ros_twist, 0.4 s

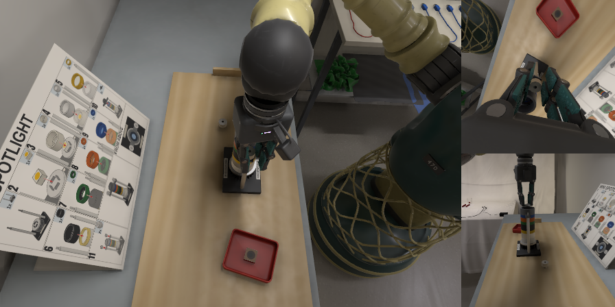R 728 -129 210, 0 0 -100, 98 -21 0, 23. Camera 895 86 655, -25 -46 -85, -91 41 5

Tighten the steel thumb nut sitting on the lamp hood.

twist: {linear: {x: 0.020, y: -0.009, z: 0.000}, angular: {x: 0.00, y: 0.00, z: -1.06}}
gripper: {position: 0.010}
